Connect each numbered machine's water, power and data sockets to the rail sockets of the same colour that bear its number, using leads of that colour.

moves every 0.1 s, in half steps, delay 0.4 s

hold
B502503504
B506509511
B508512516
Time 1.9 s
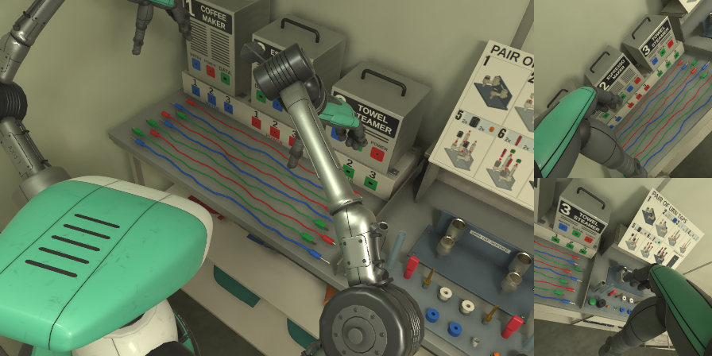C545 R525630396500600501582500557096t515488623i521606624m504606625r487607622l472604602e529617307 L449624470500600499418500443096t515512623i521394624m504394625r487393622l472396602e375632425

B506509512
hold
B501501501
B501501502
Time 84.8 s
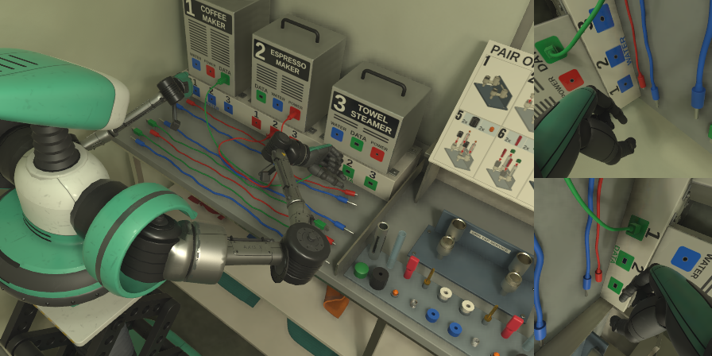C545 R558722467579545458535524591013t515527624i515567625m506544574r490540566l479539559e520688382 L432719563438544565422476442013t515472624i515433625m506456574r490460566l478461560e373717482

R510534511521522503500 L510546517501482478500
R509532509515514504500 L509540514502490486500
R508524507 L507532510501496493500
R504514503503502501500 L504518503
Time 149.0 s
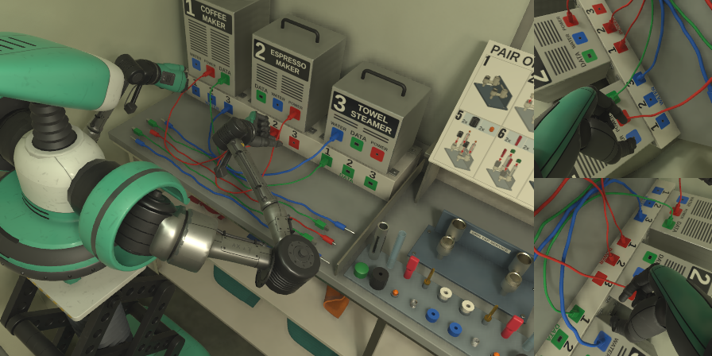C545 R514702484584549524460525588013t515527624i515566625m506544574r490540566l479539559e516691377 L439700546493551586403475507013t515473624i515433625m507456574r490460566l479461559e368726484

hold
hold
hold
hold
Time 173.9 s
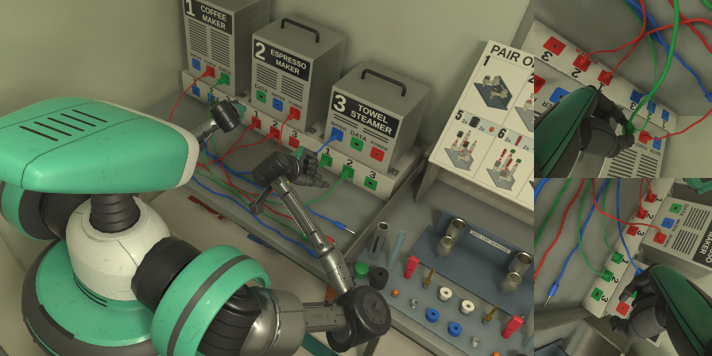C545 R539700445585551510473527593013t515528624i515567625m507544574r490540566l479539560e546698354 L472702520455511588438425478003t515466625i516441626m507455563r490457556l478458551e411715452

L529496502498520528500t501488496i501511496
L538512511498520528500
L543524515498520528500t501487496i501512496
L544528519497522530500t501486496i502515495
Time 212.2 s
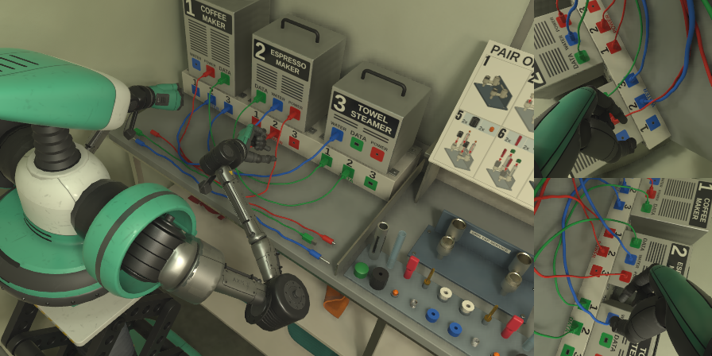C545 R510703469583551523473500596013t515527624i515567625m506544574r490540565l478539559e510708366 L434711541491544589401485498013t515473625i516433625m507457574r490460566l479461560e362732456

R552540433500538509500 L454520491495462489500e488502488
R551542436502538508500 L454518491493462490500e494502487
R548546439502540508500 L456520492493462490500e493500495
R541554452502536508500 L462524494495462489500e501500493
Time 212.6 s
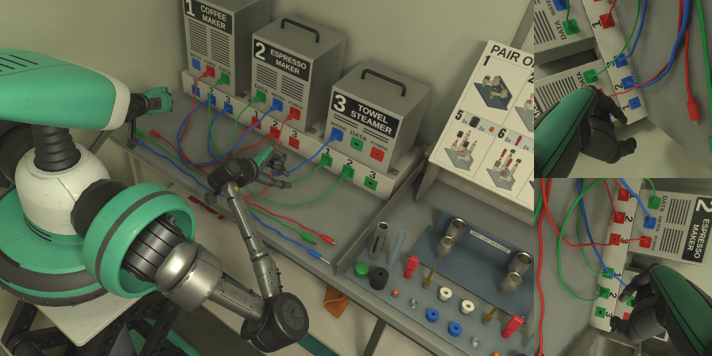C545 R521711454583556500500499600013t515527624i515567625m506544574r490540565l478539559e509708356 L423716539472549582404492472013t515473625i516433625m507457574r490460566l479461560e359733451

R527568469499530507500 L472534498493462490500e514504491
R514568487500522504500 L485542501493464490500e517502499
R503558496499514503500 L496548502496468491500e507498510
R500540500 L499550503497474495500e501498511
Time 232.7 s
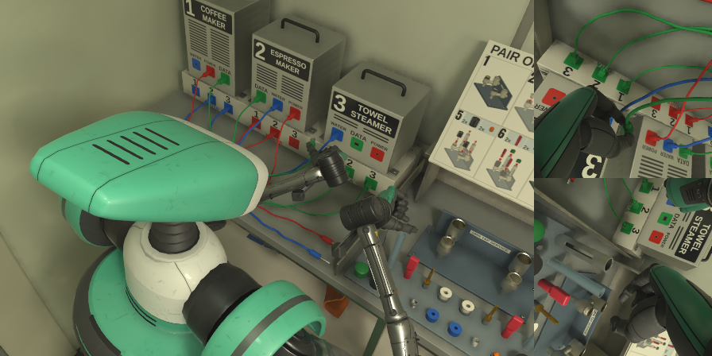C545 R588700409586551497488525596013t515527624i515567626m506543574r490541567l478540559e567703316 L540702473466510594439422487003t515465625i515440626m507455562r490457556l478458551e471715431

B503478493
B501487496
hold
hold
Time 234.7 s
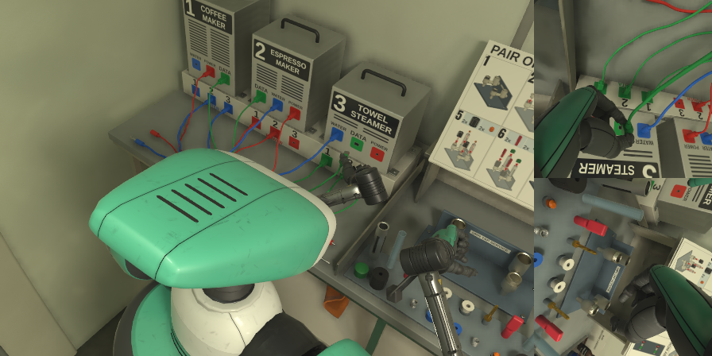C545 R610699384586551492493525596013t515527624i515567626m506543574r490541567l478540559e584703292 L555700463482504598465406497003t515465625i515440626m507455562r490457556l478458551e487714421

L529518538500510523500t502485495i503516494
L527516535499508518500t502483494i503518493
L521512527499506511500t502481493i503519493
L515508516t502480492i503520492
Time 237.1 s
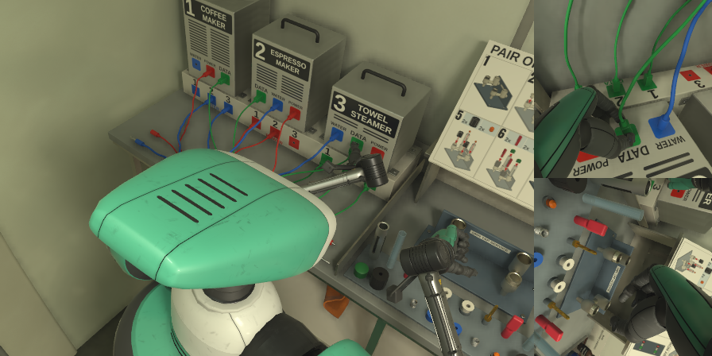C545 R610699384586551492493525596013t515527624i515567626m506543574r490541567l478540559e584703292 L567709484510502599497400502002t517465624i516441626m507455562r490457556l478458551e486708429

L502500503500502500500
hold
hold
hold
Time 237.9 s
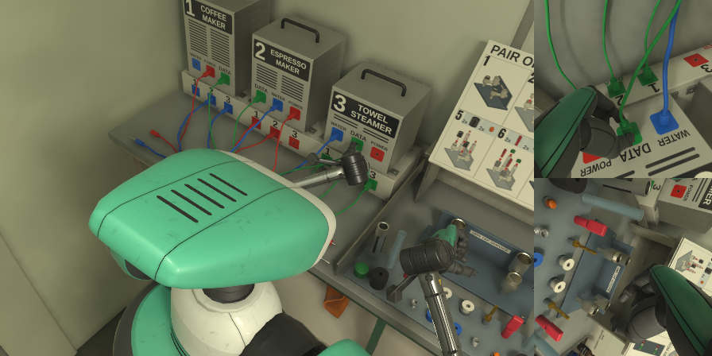C545 R610699384586551492493526596013t515527624i515567626m506543574r490541567l478540559e584703292 L566709484529501596498400502002t516465624i515441626m507455562r490457556l478458551e477710432

L513496517497500502500t502471487i506530486
L514496522497500502500
L513498520
Lt502472487
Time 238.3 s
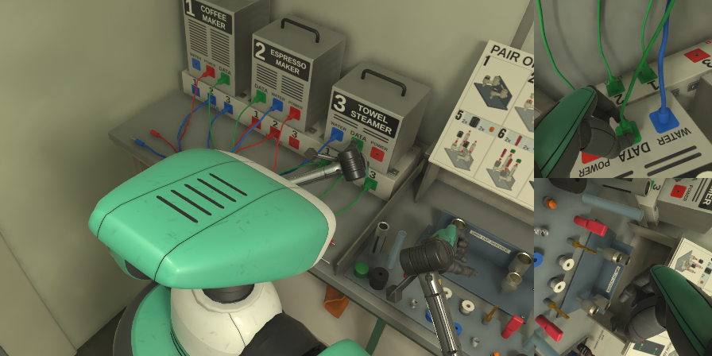C545 R610699384586551492493525596013t515527624i515567626m506543574r490541567l478540559e584703292 L567709486534503594499400504001t516464624i516441626m507455562r490457556l478458551e476709433

hold
hold
L506500511498494501500t501478491i504524490
L504500505497490502500t500493498i501509498
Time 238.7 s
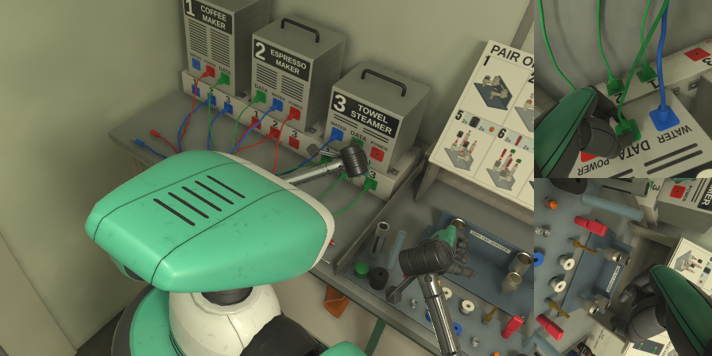C545 R609699384586551493493525597013t515527624i515567626m506543574r490541567l478540559e584703292 L568709486534506594501400506001t516463624i516440626m507455562r490457556l478458551e478708433

L501500504t500501500i499500500
Li497499500
L499500506500498500500t499502500i499499499
Lt499503500i499498499
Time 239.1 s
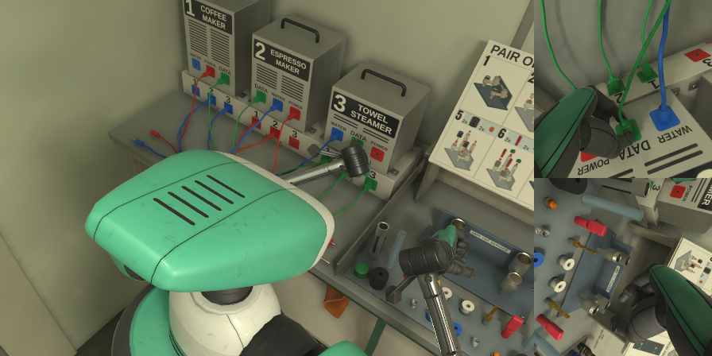C545 R609699384586551492493525597013t515527624i515567626m506543574r490541567l478540559e584703292 L568709486532507595501400507001t517463624i519440626m507455562r490457556l478458551e479708433

L498500497t500507500i499496499m500500502r500501501l500501501
L493500490t499509500i499495499r500500503l500500503
L488502484t499507501i500497500m500500505r500501504l500501503
L484502479t499503501i500499500m500503506r500501503l501502506
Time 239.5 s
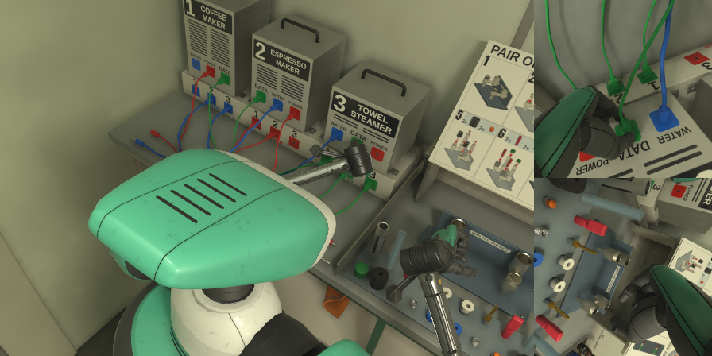C545 R610699384586551492493525596013t515527624i515567626m506543574r490541567l478540559e584703292 L568709486529507595502400507004t516465624i516437626m507455562r490457556l478458551e480708433

L483502478t499500500i500501500m499501507r500503504l501501503
L486502478r500502504l500500503
L492500486t500499500m500499504r500502503l500500502
Lr500500502
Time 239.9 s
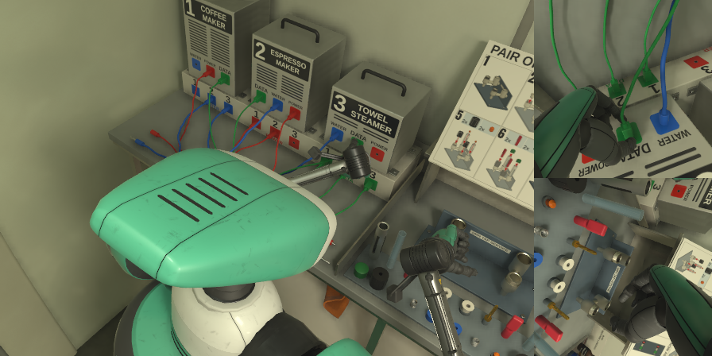C545 R610700385586551492493526596013t515527624i515567626m506543574r490541567l478540559e584703292 L566709484529508595502400507014t516473624i515432625m507456566r490458559l478459554e479708432

Lr500500502
Lm500500501l501500501
Lt500497500i500503500l501501501
Lt500495500i500505500r500499501
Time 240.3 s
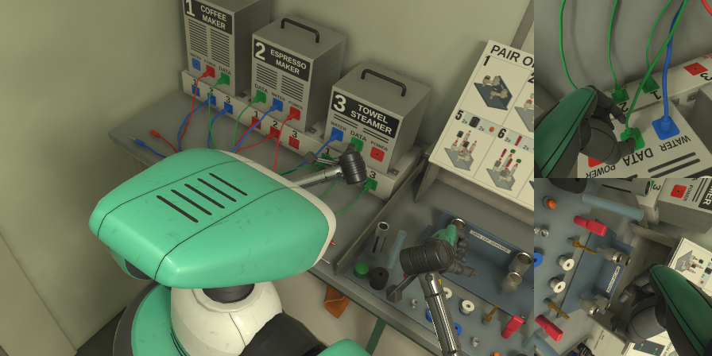C545 R610699384586551492493526596013t515527624i515567626m506543574r490541567l478540559e584703292 L564710481529508595502400507013t515473624i515433625m507457573r490461564l478460558e477710432

L500500503501500502500t500495500i500505500
Lt500495500i501505500
Lt500496500i501505500
Lt500496500i501505500
Lt500495500i501505500
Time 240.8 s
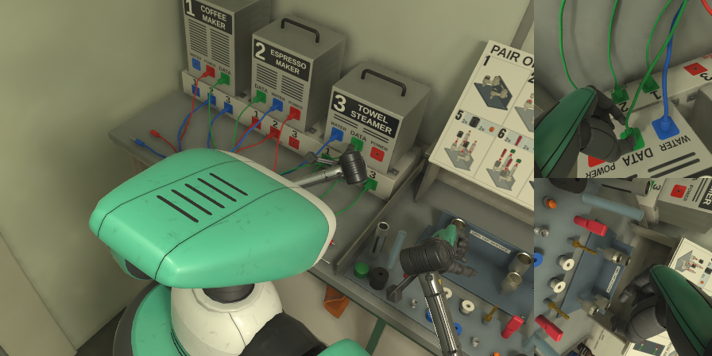C545 R610699384586551492493526596013t515527624i515567626m506543574r490541567l478540559e584703292 L564710481529508595502400507008t515469624i515436626m507457574r490460566l479461560e477710432

Lt499499500i500505500
Lt500498499i500502499
Lt500492497i501508497m500500499r500500499l500500499
Lt501490496i502509496m500500497r500500497l500500498
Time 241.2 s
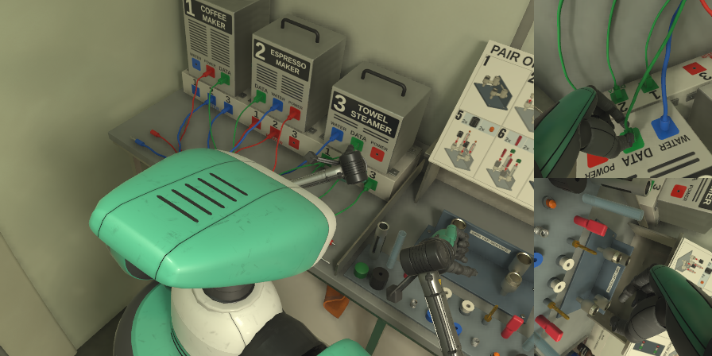C545 R610699384586551492493526596013t515527624i515567626m506543574r490541567l478540559e584703292 L564710481529507596502400507000t515465625i516442626m507457574r490460566l479461560e477710432

L500498500t501489497i502510497l501500497
Lt501489497i502511496m500500497r500500497
L502498503t500493498i500507497m500500497r500500497l501499497
L503500508i501508497m500500497r500500497
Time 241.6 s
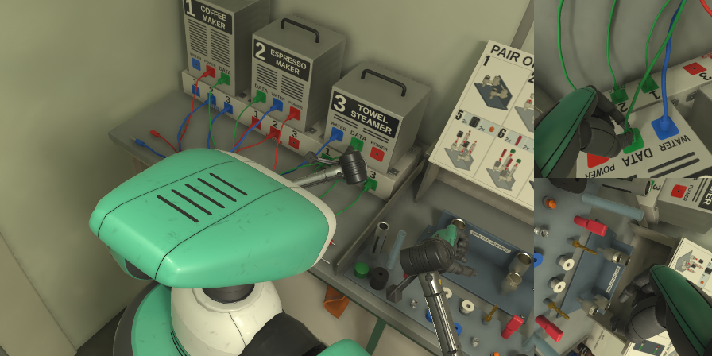C545 R610699384586551492493526596013t515527624i515567626m506543574r490541567l478540559e584703292 L564710481529507596502400507000t515463624i516444625m507457573r490460566l479461559e477710432

L503500508t500492497i501509497m500500497r500500497l500500498
Lt501491497i502511497m500500497r500500497l500500498
Lt501489497i502513496m500500497l500500498
Lt501487496i503514495m500500497r500499498l500499498
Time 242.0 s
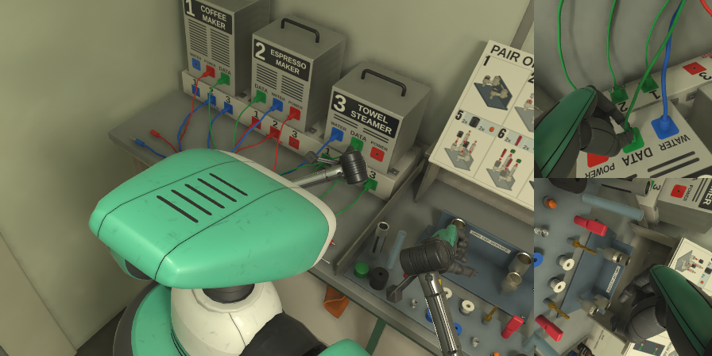C545 R610699384586551492493525596013t515527624i515567626m506543574r490541567l478540559e584703292 L564709481529507596502400507000t516461624i516444625m507457569r490460562l479461555e477710432

L503500508t501484494i503516493
L506500511t501483494i503518493m500499498r500499498l500499499
L509502516r499499499l500499499
L512502519m500499499
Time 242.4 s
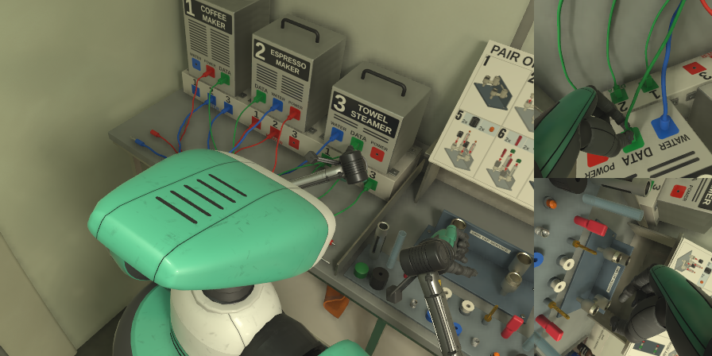C545 R610699384586551492493525596013t515527624i515567626m506543574r490541567l478540559e584703292 L564709481529507596502400507000t516462624i516445626m507457566r490460558l479460553e477710432

L513504520
L511504521r500498499
hold
hold
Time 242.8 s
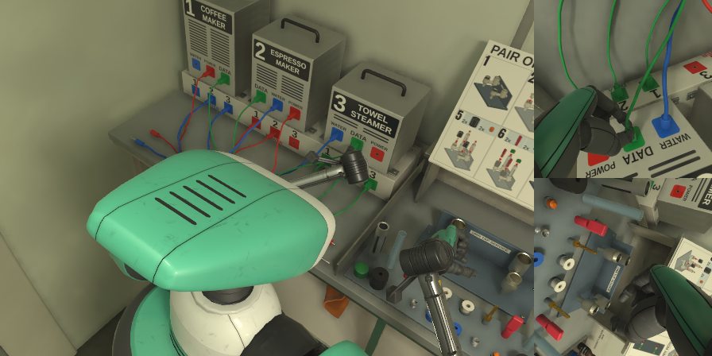C545 R609699384586551493493525597013t515527624i515567626m506543574r490541567l478540559e584703292 L564709481529507596502400507000t518461624i521444626m507456563r490459557l478459551e478710432

L502502506
L495500494
L497500492
hold
L496498495
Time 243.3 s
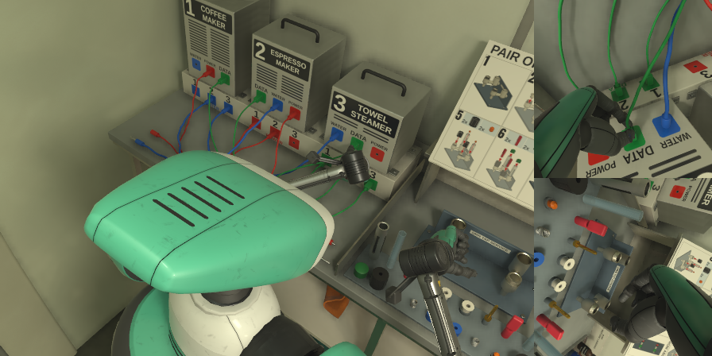C545 R609699384586551493493525597013t515527624i515567626m506543574r490541567l478540559e584703292 L565709481529507596502400507000t518460624i521444626m507455563r490457556l478459551e478709432

Lt500484494i498517493l500499500
Lt501483493i499518492
hold
hold
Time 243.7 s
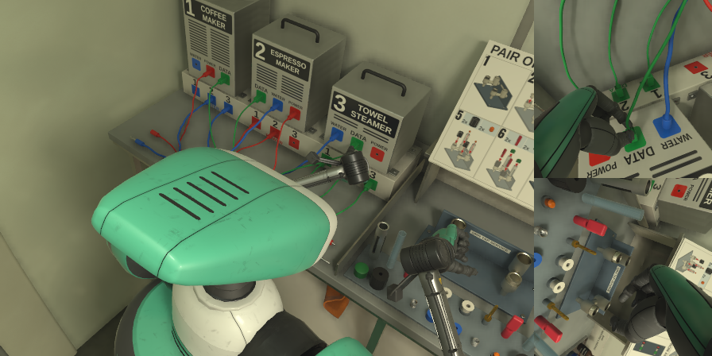C545 R610700385586551492493526596013t515527624i515567626m506543574r490541567l478540559e584703293 L564709481529507596502400507000t517461624i521445626m507455563r490457556l478459551e478710432

Lt501483494
hold
Li494513494
hold
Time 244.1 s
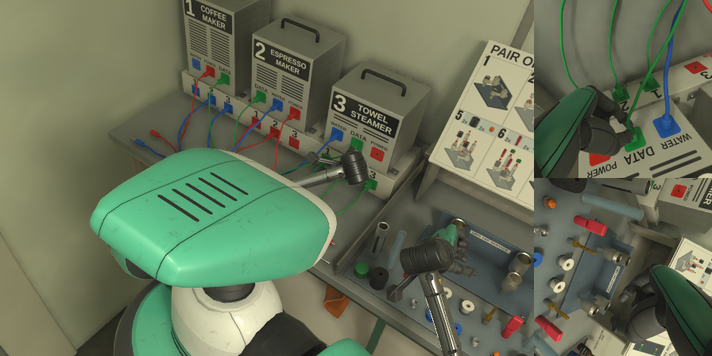C545 R610700385586551492493526596013t515527624i515567626m506543574r490541567l478540559e584703292 L564709480529507595502400507000t516460624i524446626m507455563r490457556l478458551e477710432

hold
Li499513494
Li500514494
hold
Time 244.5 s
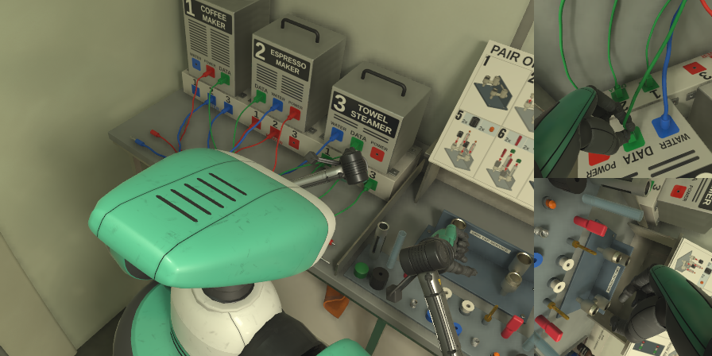C545 R610699385586551492493526596013t515527624i515567626m506543574r490541567l478540559e584703292 L564709480528507596502400507000t511458623i523451624m507455563r490457556l478458551e477710432

Lt508486495i500513494
Lt507494498i498505497m500501503r500502502l500501501
Lt506507501i496493500m500502507r500504505l501502505
Lt507514501i496485501m500501507r500501506
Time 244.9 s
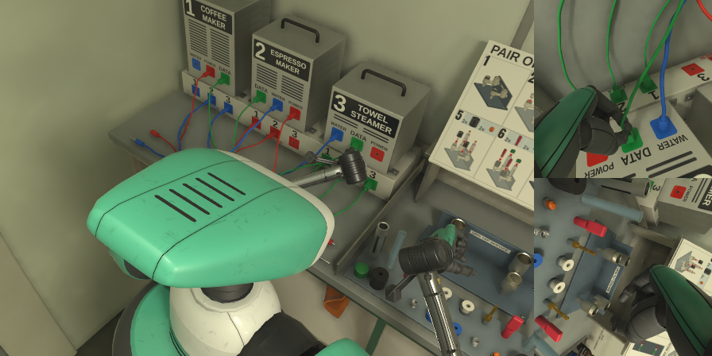C545 R609699385586551492493526596013t515527624i515567626m506543574r490541567l478540559e584703292 L563709481528507596502400507000t508458623i520450625m507455563r490457556l478458551e477710432

Lt506514501i496483501m499500506r500501505l500501503
Lt502509501i497484501m499499505l500500502
Lt500503500i498495500m500500502r500500502
Li500501500m500500502r500500502l500500502
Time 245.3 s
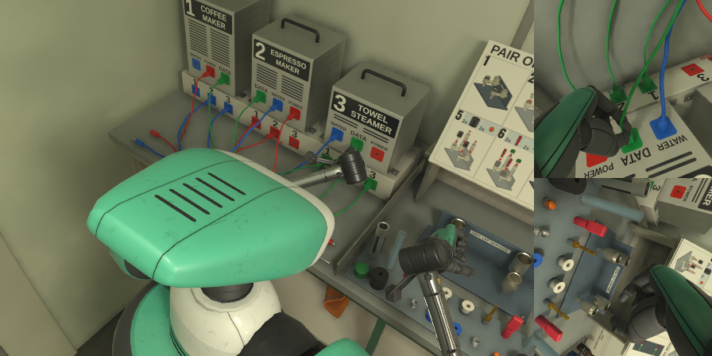C545 R609699385586551492493526596013t515527624i515567626m506543574r490541567l478540559e584703292 L563709481528507596502400507000t512462624i518448624m507457568r490460560l478460554e477710432

L497498500r500500502
L498498494r500500502
L497498487l501500501
L493492475e498510491
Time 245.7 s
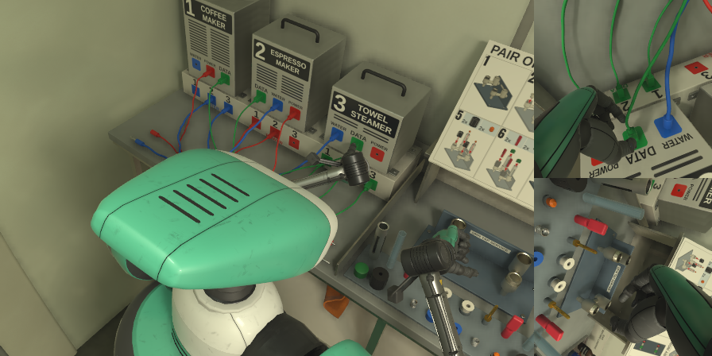C545 R610700384586551492493525596013t515527624i515567626m506543574r490541567l478540559e584703292 L564709480529507595503400507014t515473624i515431625m506456573r490460564l478460557e478710432

L488484464
L482476456500498497500l500501501
L480472455498496494500
L482476463493494488500
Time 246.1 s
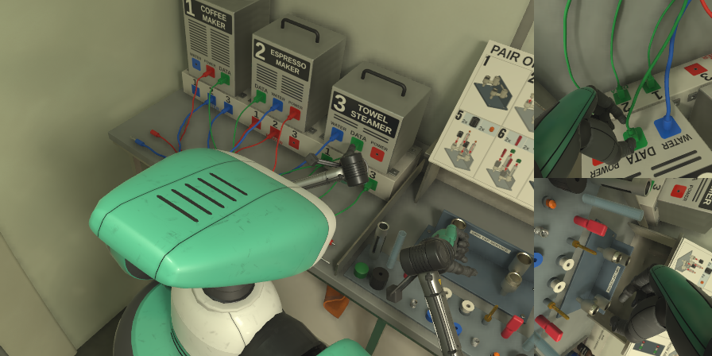C545 R610699384586551492493526596013t515527624i515567626m506543574r490541567l478540559e584703292 L564709478529507596502400507013t515473624i515433625m506457574r490460566l478460558e477710432

L488482474488490481500
L489490483485486474500
L490492487484486469500
L490494487483486468500
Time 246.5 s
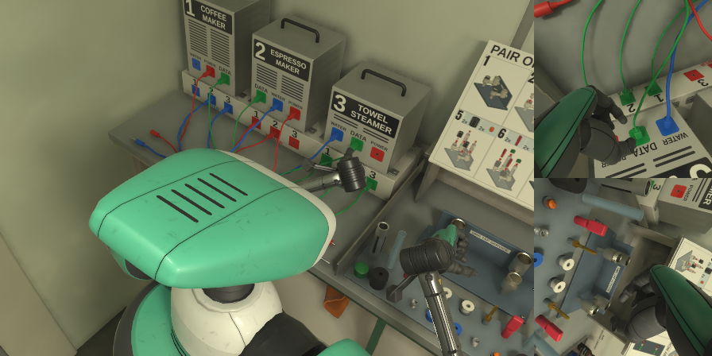C545 R610699384586551492493526596013t515527624i515567626m506543574r490541567l478540559e584703292 L560704470528508596499400508013t515473624i515433625m506457574r490460566l478461559e477712430

L490492487483484468500
L490492487483484471500
L490492487483486471500
L490494487484486469500
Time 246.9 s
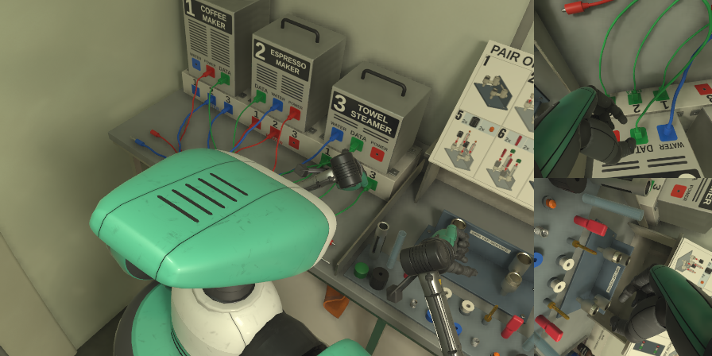C545 R610699385586551492493526596013t515527624i515567626m506543574r490541567l478540559e584703292 L558702466521513597480404518013t515473624i515433625m506457574r490460566l478461559e477715427

L489492489483486468500
L489492489481484469500e500520470
L489492489483484471500e499518473
L490494487484486469500e491512484
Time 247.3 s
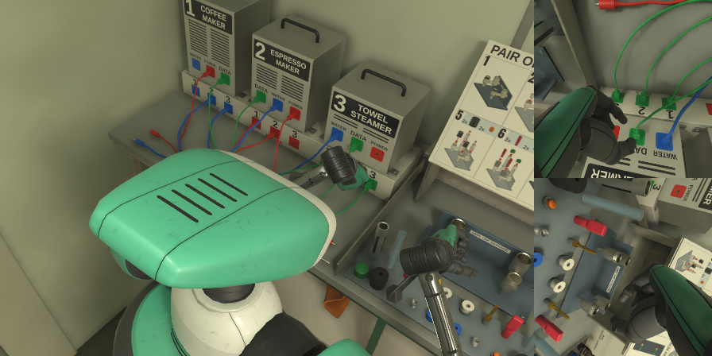C545 R610699384586551492493526596013t515527624i515567626m506543574r490541567l478540559e584703292 L555701463515522596457414526013t515473624i515433625m506457574r490460566l478461559e476718423

L489494489484486469500e482508496
L487494493484486469500
L485496497483484471500
L484496499481484469500e480512490
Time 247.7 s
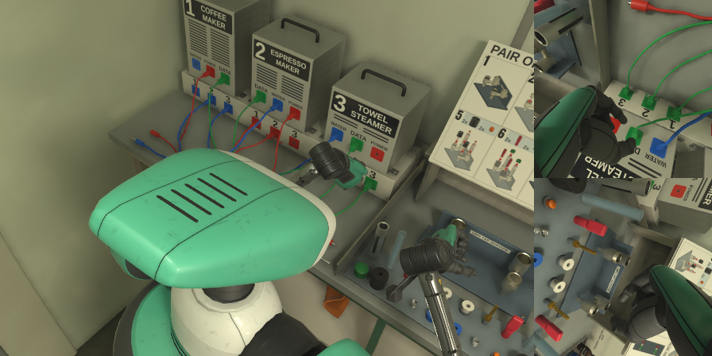C545 R610699384586551492493525596013t515527624i515567626m506543574r490541567l478540559e584703292 L553700461510531594436429530013t515473624i515433625m506457574r490460566l478461559e476721418

L484498499484486469500e470510497
L484498502484486469500e473512491
L482500503485488474500e483516478
L488498501488490481500
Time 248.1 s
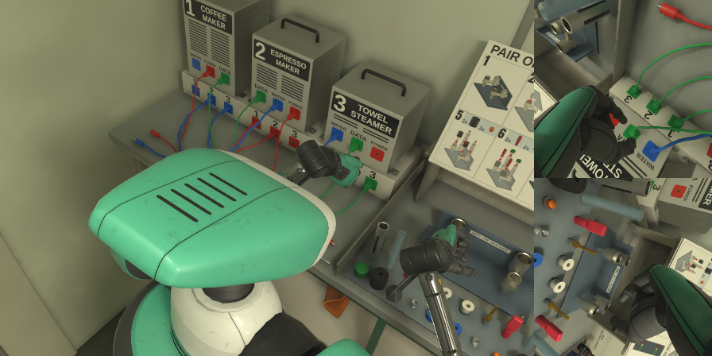C545 R610699385586551492493526596013t515527624i515567626m506543574r490541567l478540559e584703292 L550700459508541591420449530013t515473624i515433625m506457574r490460566l478461559e473724415

L493498500493494488500
hold
hold
hold
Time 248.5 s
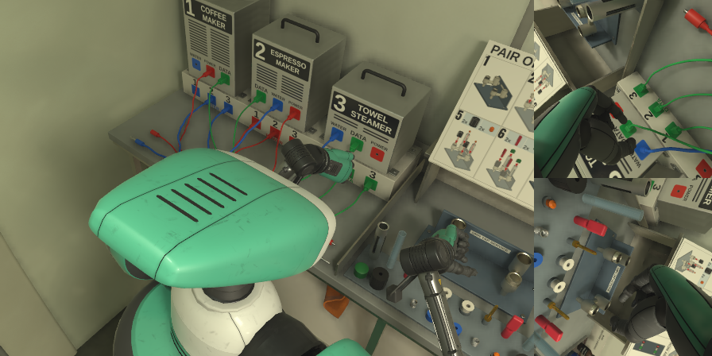C545 R610699385586551492493526596013t515527624i515567626m506543574r490541567l478540559e584703292 L547700460509549586409470527013t515473624i515433625m506457574r490460566l478461559e468726413

B500502501
B498507504
B496516509
B494526515
B492536520
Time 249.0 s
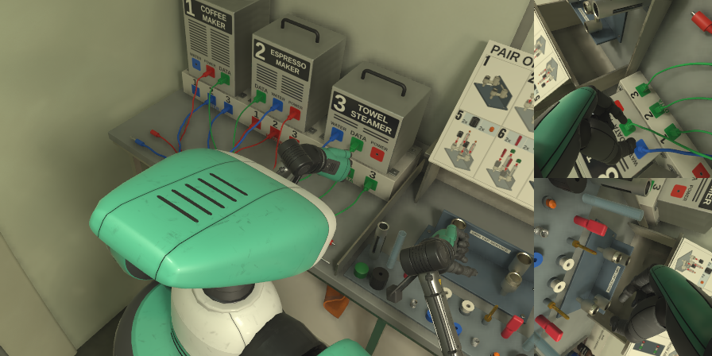C545 R610699384586551492493526596013t515527624i515567626m506543574r490541567l478540559e584703292 L546700460509551585407474526013t515473624i515433625m506457574r490460566l478461559e468728411

B489543525
B488548528
B487551530
B487552530
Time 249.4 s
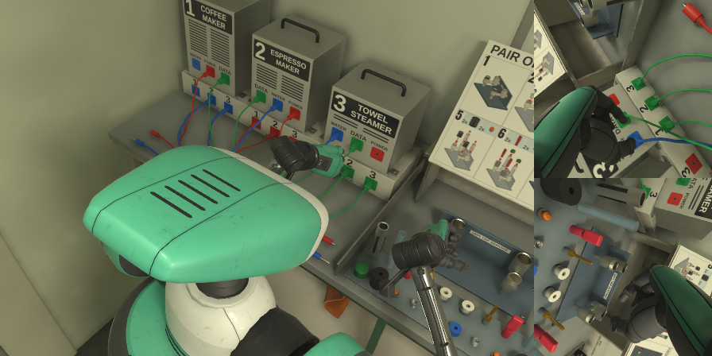C545 R605700390586551495491525596013t515527624i515567626m506543574r490541567l478540559e580703298 L540699464507551586407473524013t515473624i515433625m506457574r490460566l478461559e461727414

B487551529
B488547528
B489542525
B491535521
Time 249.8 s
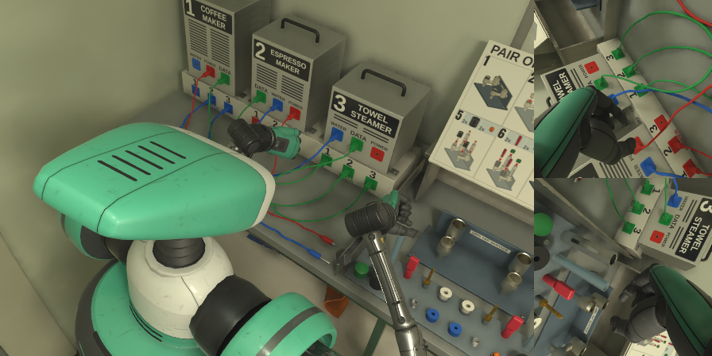C545 R583699412586551501484526595013t515527624i515567626m506543574r490541567l478540559e567703318 L513699480501551586405473516013t515473624i515433625m506457574r490460566l478461559e439727424

B494526515
B497516509
hold
hold
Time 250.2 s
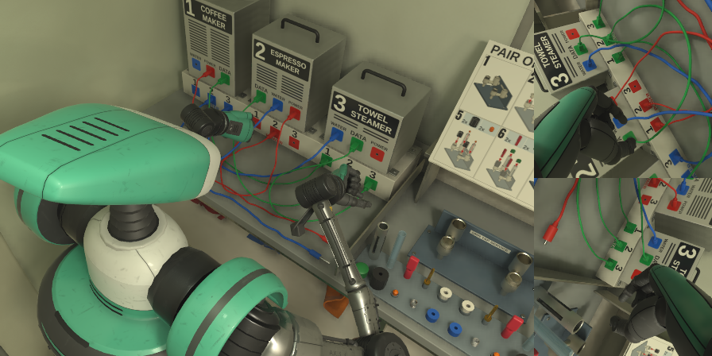C545 R560699432586551508476526594013t515527624i515567626m506543574r490541567l478540559e551703336 L484700495494551586404474509013t515473624i515433625m506457574r490460566l478461559e416727432

hold
hold
hold
hold
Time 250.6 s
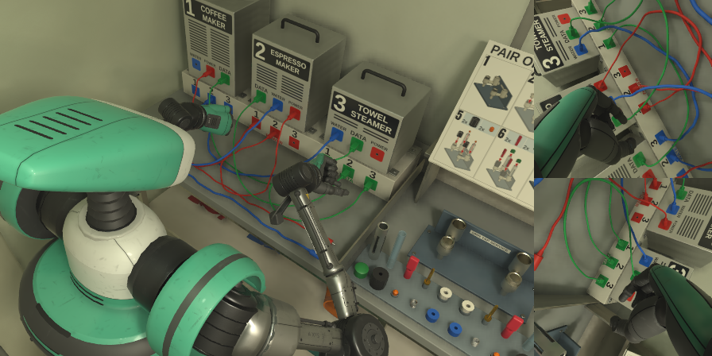C545 R550699439586551510474526593013t515527624i515567626m506543574r490541567l478540559e545703343 L472700499491551586404474506013t515473624i515433625m506457574r490460566l478461559e406727435

hold
hold
R501506497503504501500 L490504507499494498500
R496512497503512501500 L475510518500488496500
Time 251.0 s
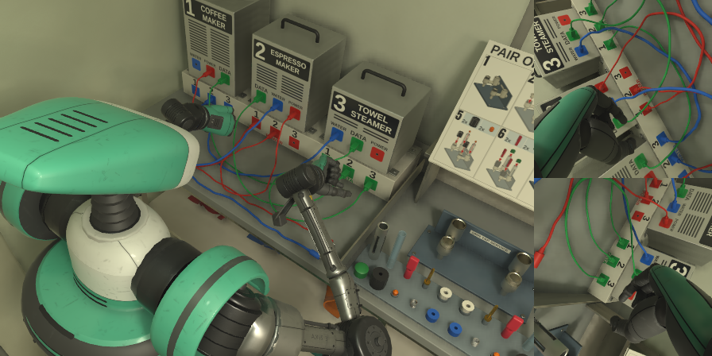C545 R551699438585551510473525593013t515527624i515567626m506543574r490541567l478540559e545703343 L474699499491551586404473506013t515473624i515433625m506457574r490460566l478461559e407727435

R492524497505520502500 L454520533501478493500
R492534497508528503500 L439528544500470491500
R493542494511532504500 L429530551499464489500
R493542494512534503500 L426532555498462487500e481512474
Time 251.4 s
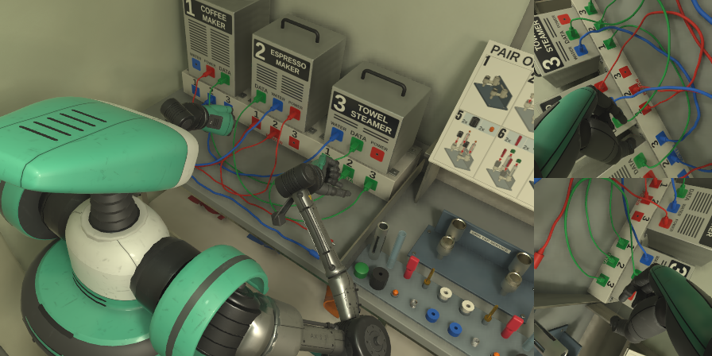C545 R551700438585551510474525593013t515527624i515567626m506543574r490541567l478540559e545703343 L473700499490551585404474505013t515473624i515433625m506457574r490460566l478461559e406728435

R493542494511536504500 L425532556500462487500e485510474
R493542494511536504500 L426534555501462488500e472504489
R493542494511536504500 L425532556501462488500e461498503
R493544494511536504500 L424532558499462489500e473498504
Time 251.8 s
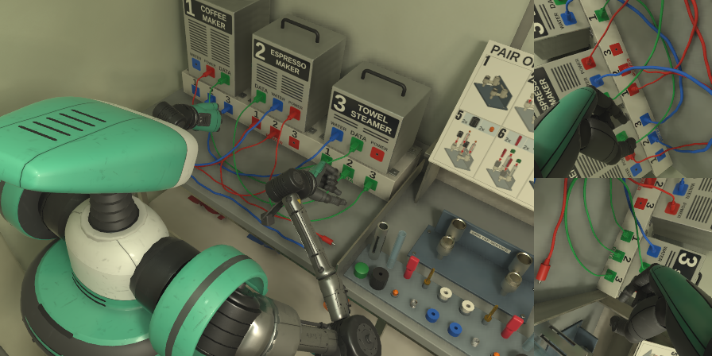C545 R550706437585553497491519598013t515527624i515567626m506543574r490541567l478540559e542708345 L461705508477552582403480486013t515473624i515433625m506457574r490460566l478461559e401730431

R495542498511536504500 L423532557498462487500
R497544499511534504500 L426532555500462487500
R500544500510534502500 L432536552501464488500
R501544502510534502500 L440542546499464489500
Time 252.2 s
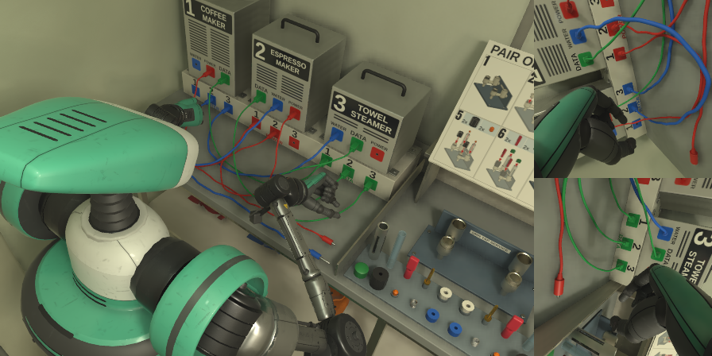C545 R548716435581556481516512598013t515527624i515567626m506543574r490541567l478540559e536713348 L445712519461556573409488460013t515473624i515433625m506457574r490460566l478461559e396731429

R501544502511534504500 L458558533499466489500e508502494
R501544502509530505500 L478570519500472491500e494502492
R503536501505520502500 L493564508500482496500e489502490
R503524501504512500500 L498544501501490497500e493504490
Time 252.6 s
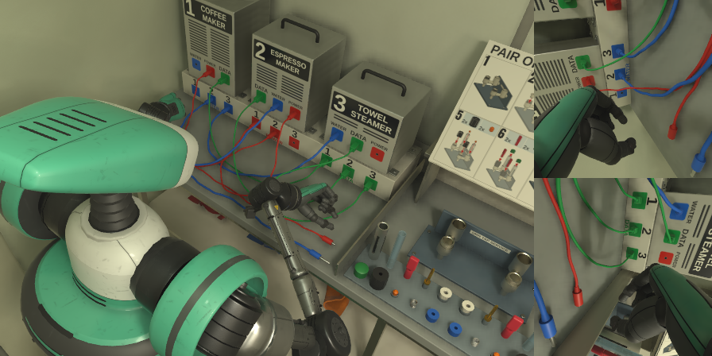C545 R548725434572560466539505592013t515527624i515567626m506543574r490541567l478540559e530717352 L429719530448560561422495438013t515473624i515433625m506457574r490460566l478461559e395731428

R500512500 L502522499
L501510497
L500500500
hold
